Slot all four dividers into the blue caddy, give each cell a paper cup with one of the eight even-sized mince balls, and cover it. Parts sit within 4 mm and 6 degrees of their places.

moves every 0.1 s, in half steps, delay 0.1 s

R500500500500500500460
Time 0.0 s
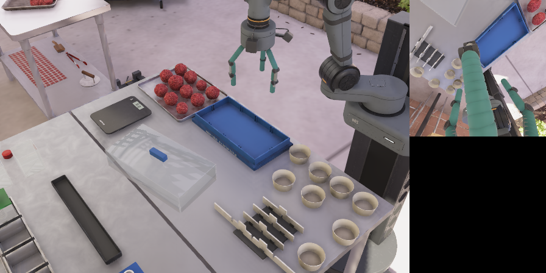C541 R529685528500600500438500578128e586622541

R498508486500498500460
R494522464500494500460
R490536440500490500460
R488548423500486500460
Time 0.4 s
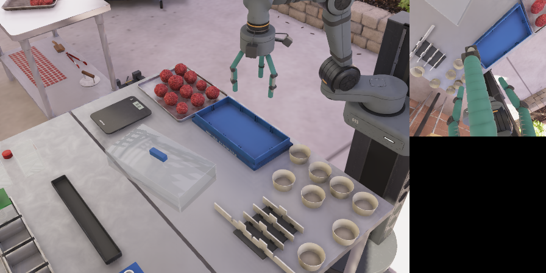C541 R528688523500600500435500576110e585622540

R487552413500484500460
R487554413500484500460
R485554412499484501460
R485554412499484501460
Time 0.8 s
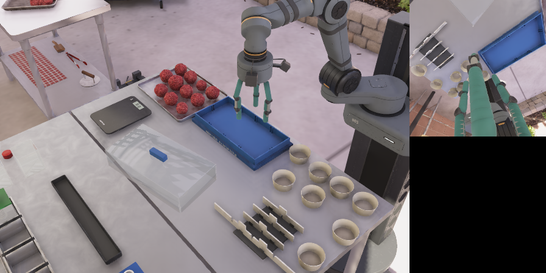C541 R525700504501600501427500568074e579624530

R487554411499484501460
R487554411499482501465
R485554412499484501500
R485554412499484501500
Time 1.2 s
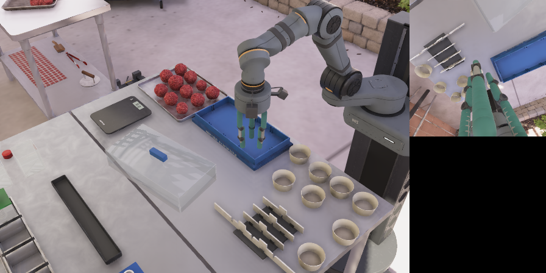C541 R522712485501600501419500558038e571629517

R484554410499484501500
R484554410497484503500
R485554412497484503500
R484552413499484501500
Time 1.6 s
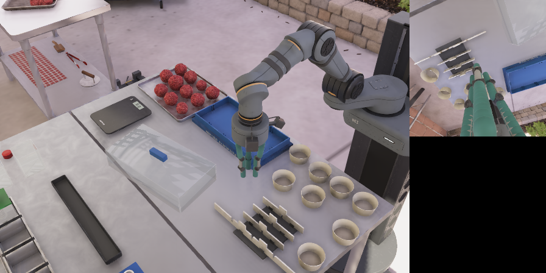C541 R519724465501600501412500548026e564637502

R484554413499484501500
R484554416499484501500
R486550433499488501500
R490546457497492503500
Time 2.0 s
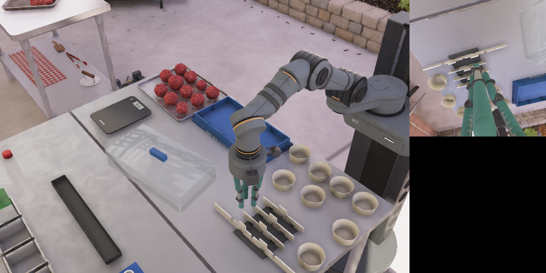C541 R516736447501600501407500538026e559650486

R493542479
R494538494499498501500
R497526500
R499512499
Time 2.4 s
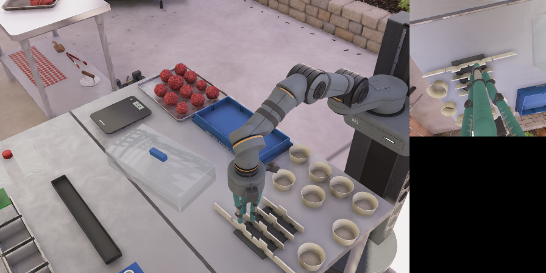C541 R515745443500600501406500535026e556657481

R500502500
hold
hold
hold
R495518513
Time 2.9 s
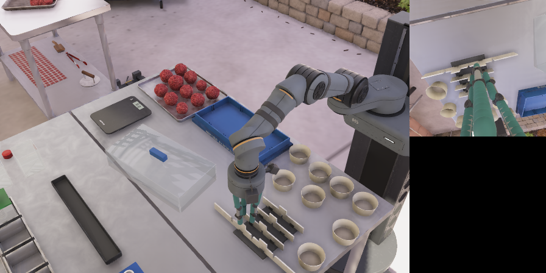C541 R515745443500600500406500535026e556657481

R492536524
R492546521
R496546510
R501546501500498500500
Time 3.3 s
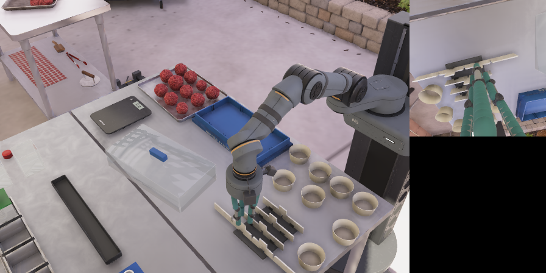C541 R513753447500600500406500535026e554660483

R501542499
R500524500
R499506501
hold
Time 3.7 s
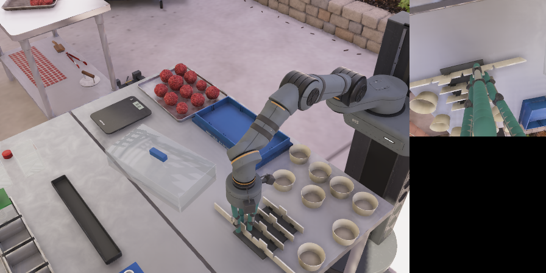C541 R514760447500600501406500534026e553662482

R500500500499500501482
hold
hold
hold
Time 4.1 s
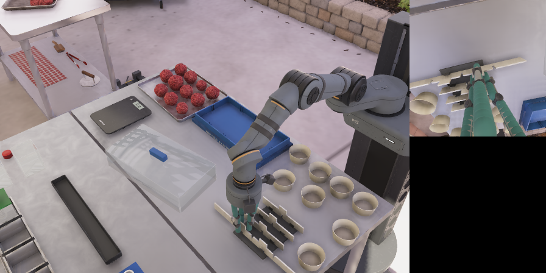C541 R513760447500600500406500534022e553662482

hold
R500500500500500500496
hold
R500498500500500500497
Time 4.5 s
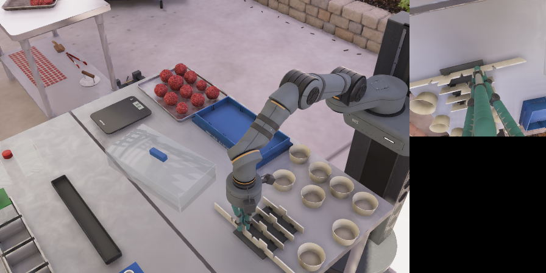C541 R513760447500600500406500534010e553662482

R500494500501500499497
R500472500500500500497
R500448500500500500497
R500436500500500500497
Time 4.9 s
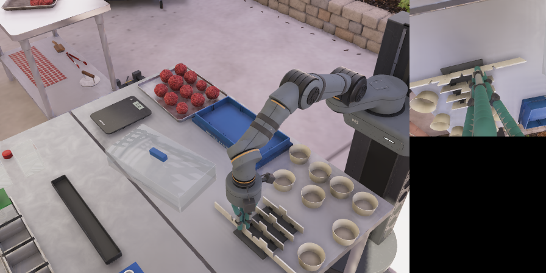C541 R513758447500600500406500534009e554661483

R500442500
R500466500
R500488500
hold
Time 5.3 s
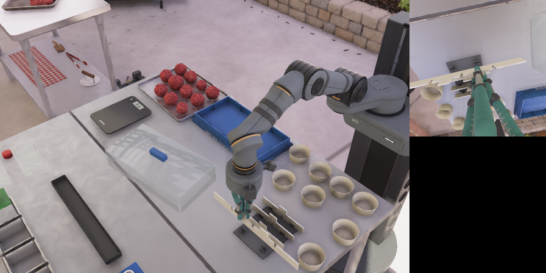C541 R513746447500600500406500534009e556655484

hold
R500474508
R499452523
R500456558e504464551
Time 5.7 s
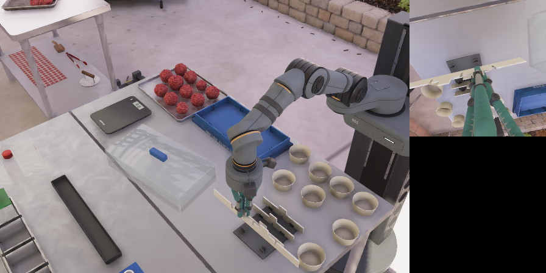C541 R513742448500600500406500534009e556654484

R501476591
R497490610499502499500
R500498610500502497500
R500502608501502499500
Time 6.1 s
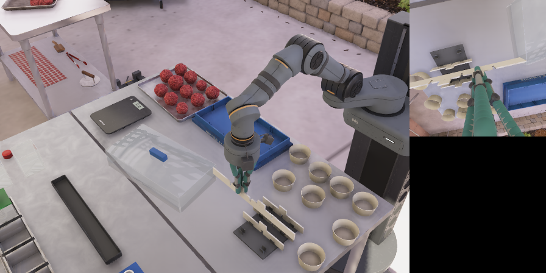C541 R513738468499600499406500535009e558645499

R500502608
R500502610
R500502610
R499502609501502499500
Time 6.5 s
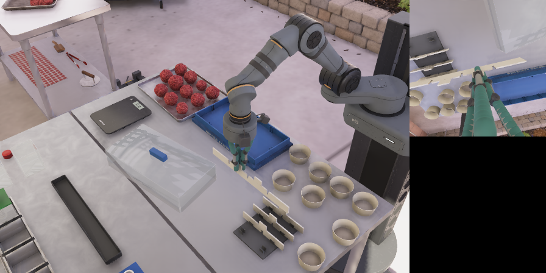C541 R514738492500600500406500535009e559638515

R500502608
R500502608
R499502609
R499500609500502500500
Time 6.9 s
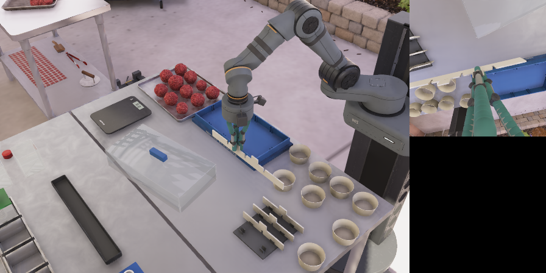C541 R514739516500600500407500536009e561635530

R500502610
R500502610501502499500
R499502609
R499502609
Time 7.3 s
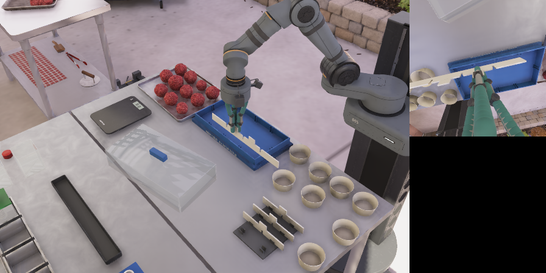C541 R514739540500600500407500537009e563633545

R499502609500502500500
R500502608
R499502603
R499512581
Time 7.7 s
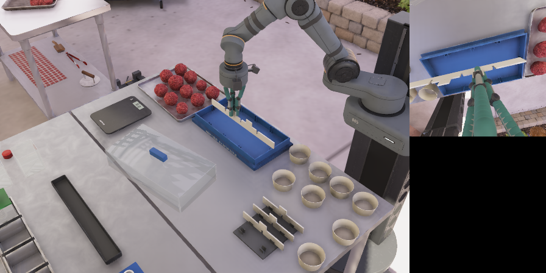C541 R514740564500600499407500538009e563634558

R500526555
R501534527
R500536508
R500524500
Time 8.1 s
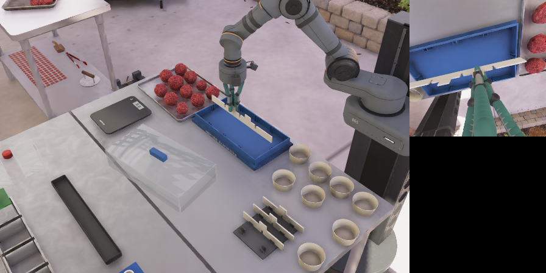C541 R514746574500600500407500538009e561637566

R499508499
R499500499
R500500500
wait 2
R500504503501500501500
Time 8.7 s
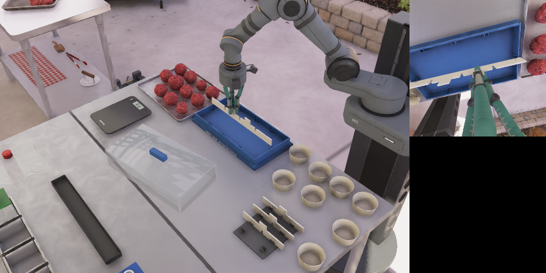C541 R514748574500600500408500538009e560638566

R501508504503500503500
R503510503503498503500
R503512500503498503500
R503510497501500501500
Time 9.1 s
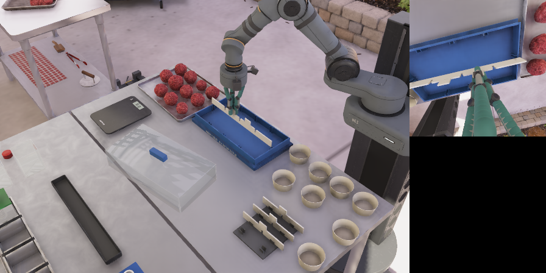C541 R515749575499600501407498537009e560638566

R506508494
R503510497
R501514499499500499500
R499520501
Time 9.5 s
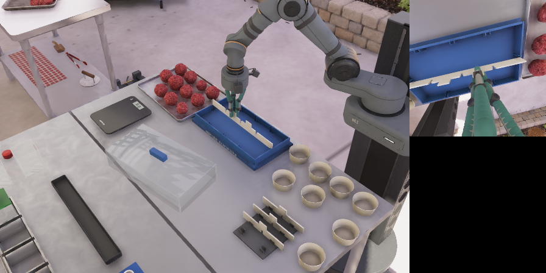C541 R515752574498600502407497537009e559639566

R499524501497500497500
R499524501
R500522503
R499512501
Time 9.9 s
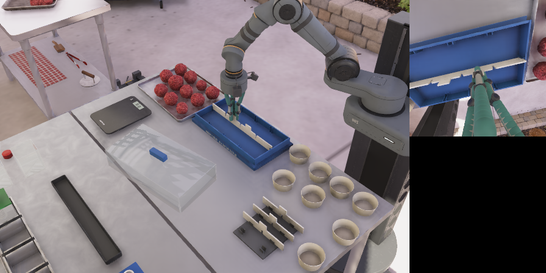C541 R515757574500600501407499537009e556641567

R500504500
hold
hold
R500502500500500500516
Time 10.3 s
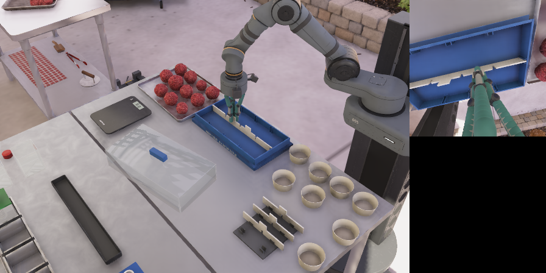C541 R515758575499600501407499537009e556642567

hold
hold
hold
hold
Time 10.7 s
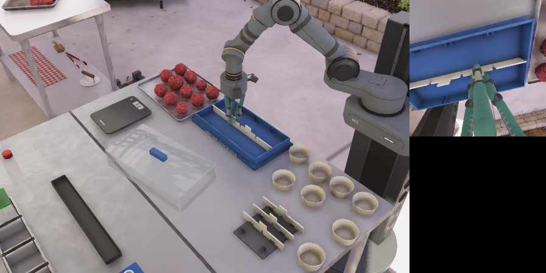C541 R515758575499600500407499537025e556642567

hold
R500484500
R499458499
R502436487
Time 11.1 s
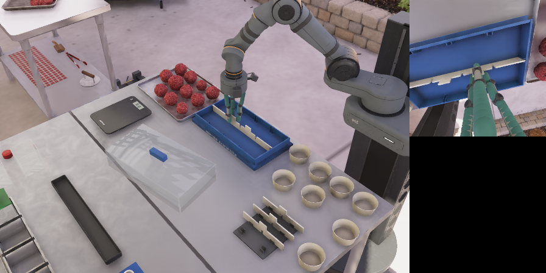C541 R515756575499600500407499537025e556642567

R509424469e543466484
R518438441e540468470
R526468417499500499500
R529492397
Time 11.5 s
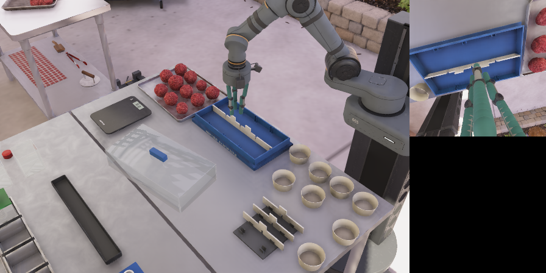C541 R518742566499600500407499537025e565634563

R528500393
R529500395
R532498395499498499500
R531498396
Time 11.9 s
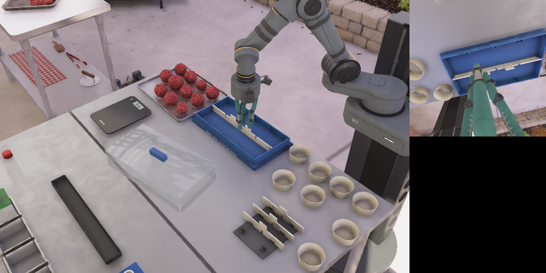C541 R524741542499600500407499537025e568630550

R529500395
R529500395
R531498396500498500500
R531498396
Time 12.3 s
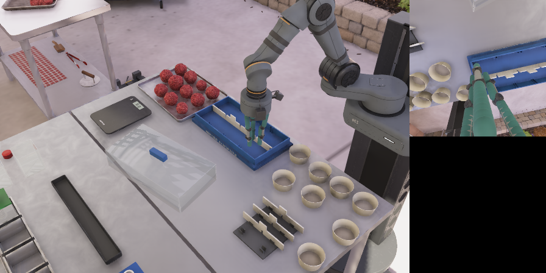C541 R530741519499600500407499536025e571629537

R531498396
R529498397499498499500
R531500396
R529500395
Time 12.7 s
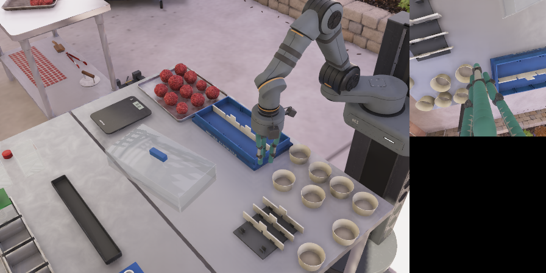C541 R537741496500600501406499535025e573629523

R529498395
R528498396
R529498397499498499500
R526506412
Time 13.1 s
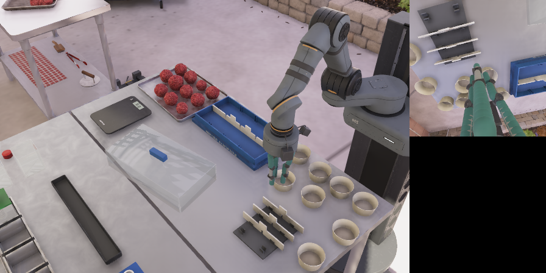C541 R543740473500600501406500535025e575631508

R519518435
R511530462
R503538483
R500532497
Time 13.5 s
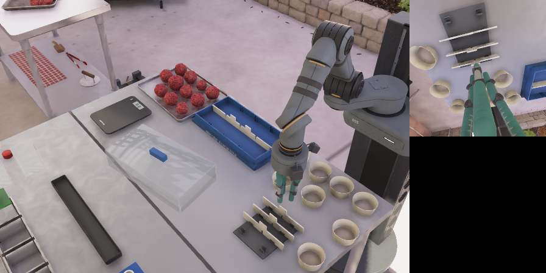C541 R546745460500600501406500534025e575634497

hold
hold
hold
R500500500
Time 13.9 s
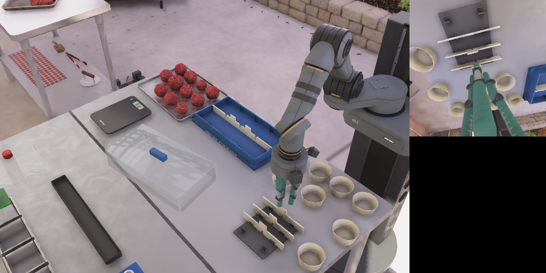C541 R546748460500600500406500534025e573636495

R500512500
R501532499
R501544499
R500546497
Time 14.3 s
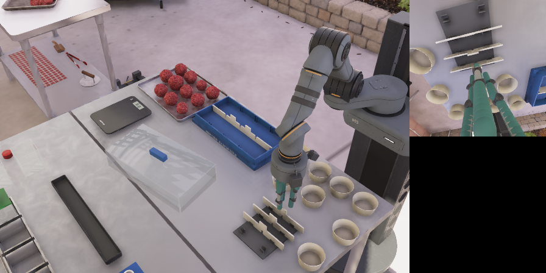C541 R547753460500600500406500534025e573637494

R501534499
R501516499
R500502500
hold
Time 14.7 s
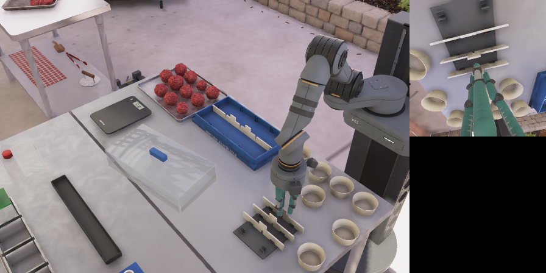C541 R547759460500600500406500534025e570641491

R500498500500500500482
R500500500
hold
hold
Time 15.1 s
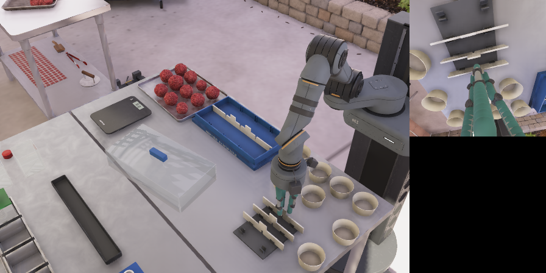C541 R547758460500600500406500534018e570641491

hold
hold
hold
R500500500500500500497
R500484500
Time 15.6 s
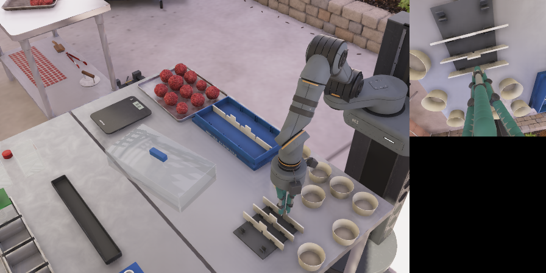C541 R547758460500600500406500534009e570641491

R500458500
R500440500
R500436500
R500452500
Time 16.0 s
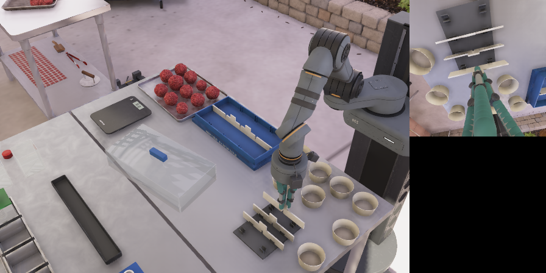C541 R547751460500600500406500534009e573637494

R500480500
hold
hold
hold
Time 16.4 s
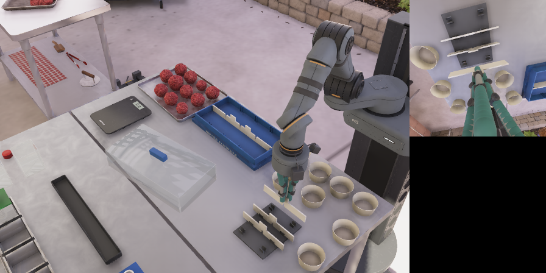C541 R547744460500600500406500534009e575634496

R491498525500510500500
R482496553500520500500e492492541
R474496580500528500500e490490559
R469494595500536500500
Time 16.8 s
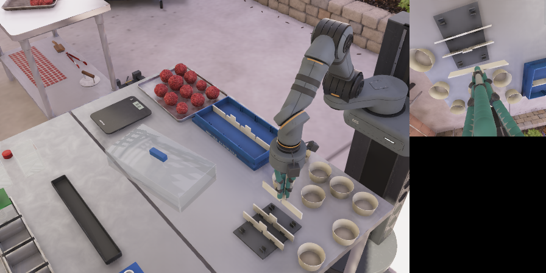C541 R545744465500600500409500541009e574634500

R469494598500538500500
R469494598500538500500
R468496600501538499500
R466496601501536499500
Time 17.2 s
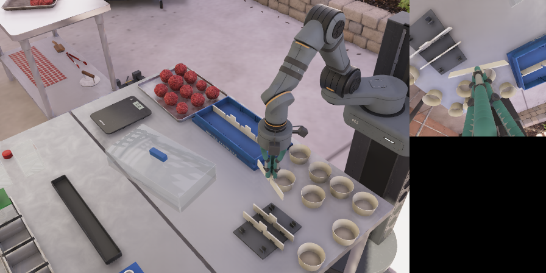C541 R538743486500600499424500565009e572630515

R466494601503538500500
R469494598501538501500
R468494597500536500500
R468494600501536499500
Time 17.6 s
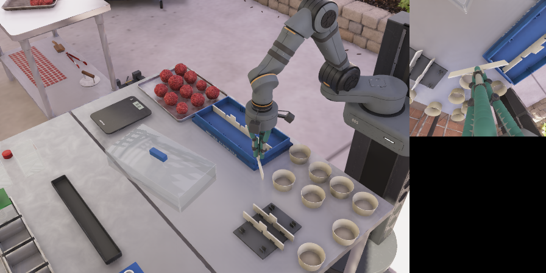C541 R531742509500600500445500584009e571629528

R466496601503538500500
R466496598501538501500
R468494600501538501500
R468494600500538500500
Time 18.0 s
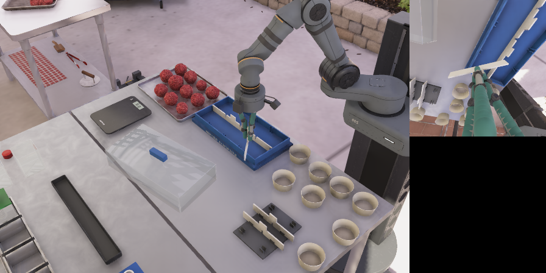C541 R524741531500600500472501596009e568629541

R466494598500536500500
R465496600501536501500
R468496600503538500500
R468494600503538500500
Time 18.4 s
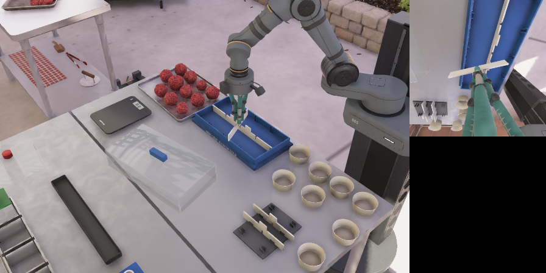C541 R517739553500600499500501600009e565631552

R466494598501538501500
R469498595501536501500
R477508577501528501500
R482520553501520501500
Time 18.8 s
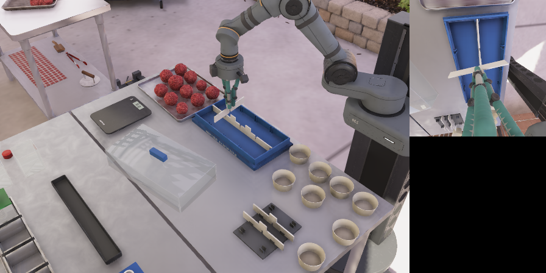C541 R511738574501600500528500596009e560636563

R489532527501510501500
R496536510
R500524500
hold
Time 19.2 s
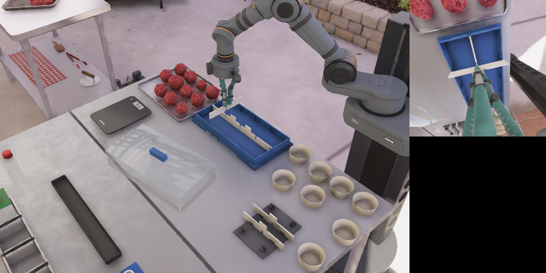C541 R508745582500600500537500593009e556640568

R500502497500500500500
hold
hold
hold
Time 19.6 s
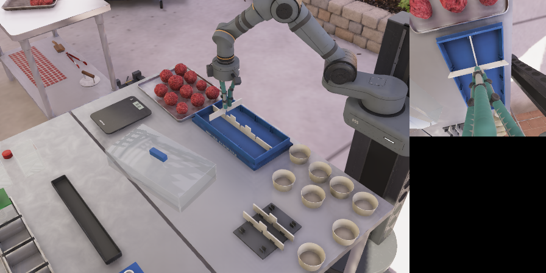C541 R508746582500600500537500593009e556641568

hold
R501504501503500500500
R500508503504500499500
R501512501506500497500
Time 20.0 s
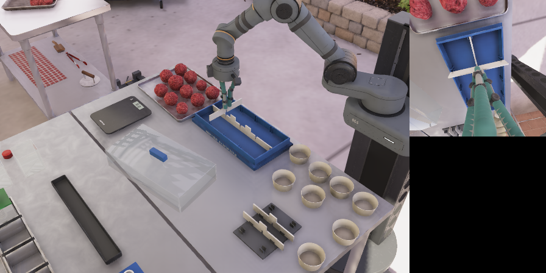C541 R509747582500600501537499593009e556641568

R500512500
R497510497501500499500
R493508496
R494512497
